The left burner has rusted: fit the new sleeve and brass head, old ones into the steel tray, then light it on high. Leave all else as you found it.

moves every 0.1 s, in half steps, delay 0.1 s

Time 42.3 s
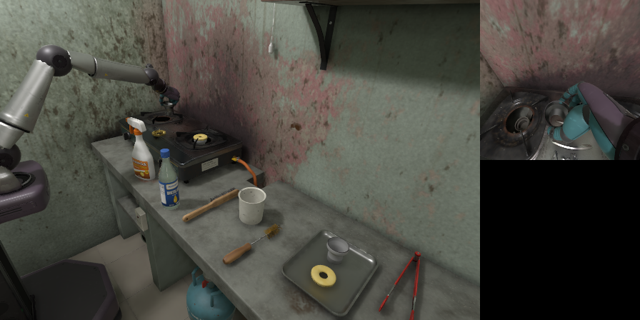C528 R406598587470582549585500552038t516510624i515579625m506546563r490543556l478542550e342535481

B496518500
B498511500
hold
hold
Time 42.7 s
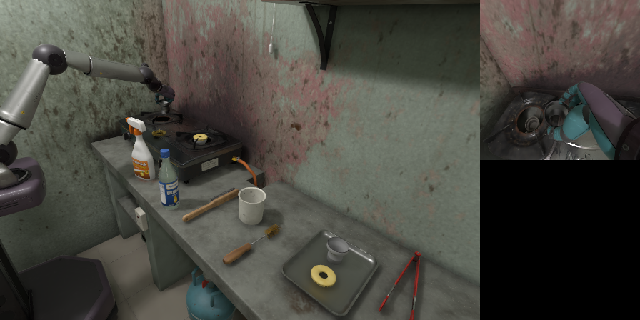C528 R401598591470582549585500552038t516510624i515579625m506546563r490543556l478542550e338535485

hold
hold
R497498499
hold
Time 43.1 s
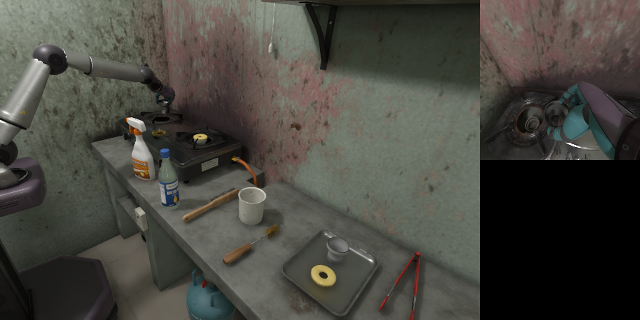C528 R402598591470582549585500552038t516510624i515579625m506546563r490543556l478542550e338535485

hold
hold
R476512529502500492500
R453526560501500483500
R432538588502500477500
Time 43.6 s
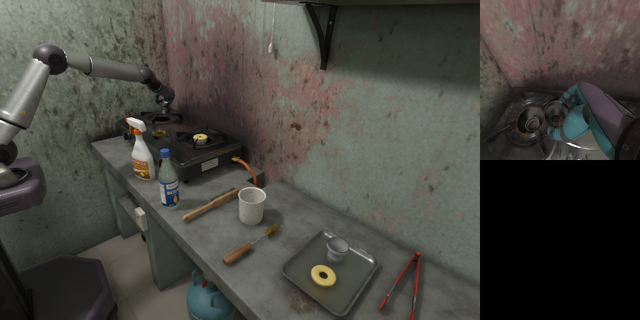C528 R400599593472583549585498552038t516510624i515579625m506546563r490543556l478542550e336536487

R430540591503502475500
R438550577505502473500
R446564557509502473500
R462578533513500473500
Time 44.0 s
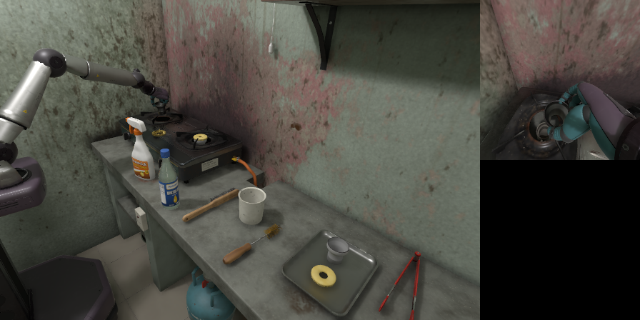C528 R389607609485585550584485551038t516510624i515579625m506546563r490543556l478542550e327541498

R475582513515500474500
R488568503512500481500
R493550497
R498530497
